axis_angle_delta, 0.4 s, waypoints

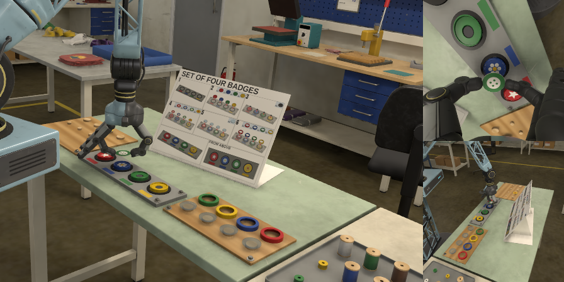R 630 84 38, 1 1 -100, -59 81 0, 42, tips 0 -33 158, 30 121 160, 0 32 160, -30 121 160. Camera -482 -787 615, 83 43 -34, 49 -87 9

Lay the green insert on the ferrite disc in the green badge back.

position: -3.6 -8.2 -0.4; rotation: -0.26 0.43 0.86 0.9; gripper: 3.9; thumb: 0.0 0.1 0.0; index: 0.0 0.1 0.0; middle: 0.0 -0.2 -0.1; ring: 0.0 0.0 0.0
